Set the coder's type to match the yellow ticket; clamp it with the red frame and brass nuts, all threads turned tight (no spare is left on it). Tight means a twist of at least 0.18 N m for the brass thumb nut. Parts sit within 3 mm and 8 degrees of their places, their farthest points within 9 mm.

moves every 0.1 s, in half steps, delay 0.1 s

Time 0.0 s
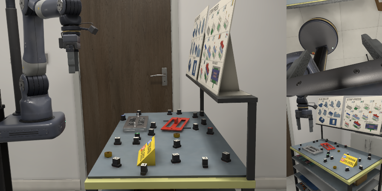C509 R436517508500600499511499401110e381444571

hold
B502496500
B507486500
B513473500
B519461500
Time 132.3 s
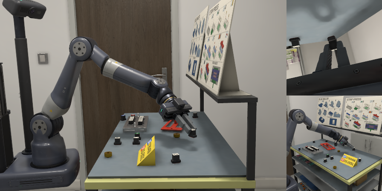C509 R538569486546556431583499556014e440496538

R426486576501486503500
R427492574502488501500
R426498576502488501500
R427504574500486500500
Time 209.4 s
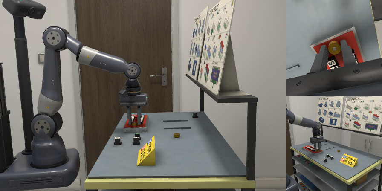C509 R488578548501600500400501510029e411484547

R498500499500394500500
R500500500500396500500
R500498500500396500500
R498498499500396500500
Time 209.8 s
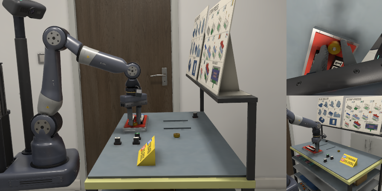C509 R488578548501600500423501436029e411484547

R498500499500396500500
R498500499500394500500
R500500500500394500500
R501498498500394500500
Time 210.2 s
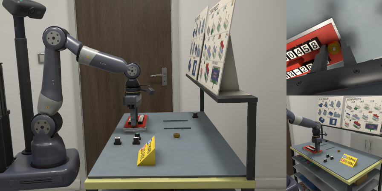C509 R488578548501600500490500400029e411484547

R499500497500396500500
R498500499500396500500
R500498500500396500500
R500498500500396500500
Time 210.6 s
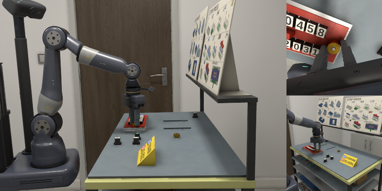C509 R488578548501600500564500423029e411484547

R498500499500394500500
R498500499500396500500
R500500500500396500500
R500500500500418500500
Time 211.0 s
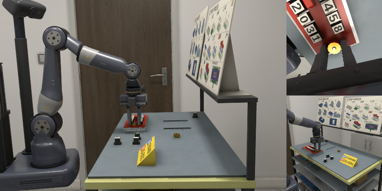C509 R488578548500600500600500490029e411484547

R500498500500460500500
R498498499501490498500
hold
hold
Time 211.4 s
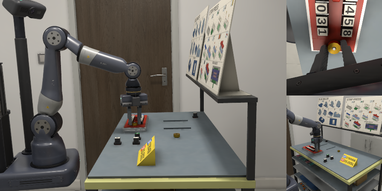C509 R488578548501600500596499528029e411484547

R501500498500500500487
hold
hold
hold
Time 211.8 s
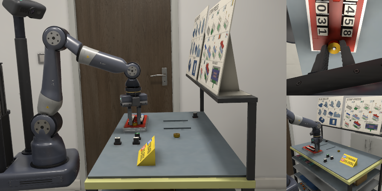C509 R488578548501600500596499528025e411484546

R498500499500520500500
R498500499500552500500
R498500499499574502500
R498500499499582502500
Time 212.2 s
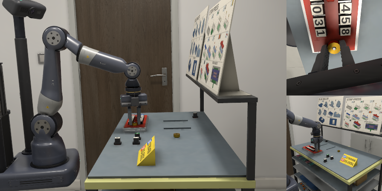C509 R488578548501600500599499511025e411484546

R500500500500490500500
hold
hold
hold
